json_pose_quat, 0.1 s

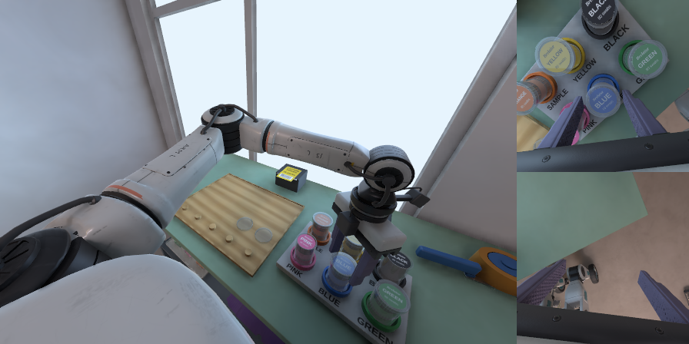R 330 -400 273, 0 0 -100, -42 -91 0, 128. L 443 102 106, 0 0 -100, -52 -86 0, 68. Base. Camera 131 66 502, 58 63 -52, 73 -68 0
{"right": {"position": [0.330, -0.400, 0.273], "rotation": [0.002, 0.977, -0.215, 0.000], "gripper": 0.128}, "left": {"position": [0.443, 0.102, 0.106], "rotation": [0.001, 0.963, -0.269, 0.000], "gripper": 0.068}, "base": [0.000, 0.000, 0.000]}

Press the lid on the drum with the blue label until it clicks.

{"left": {"position": [0.443, 0.102, 0.114]}}
